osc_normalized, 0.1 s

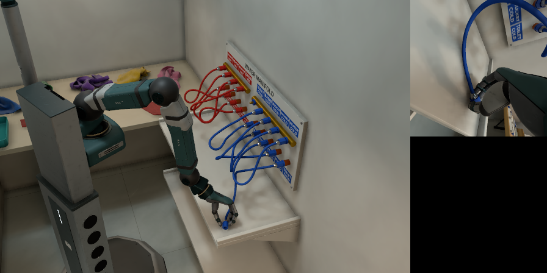R 263 -509 797, -24 -40 -88, 80 -60 5, 20, tips 15 30 124, 21 65 125, 4 64 125. Base. Camera -603 -1246 2046, 58 56 -59, 70 -72 0

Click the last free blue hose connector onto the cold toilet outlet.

[0.000, 0.000, 0.000, 0.000, 0.000, 0.000, 0.97, -0.008, 0.023, -0.005, 0.000, 0.000, 0.000, 0.000, -0.006, 0.001, 0.000, 0.000, 0.000]
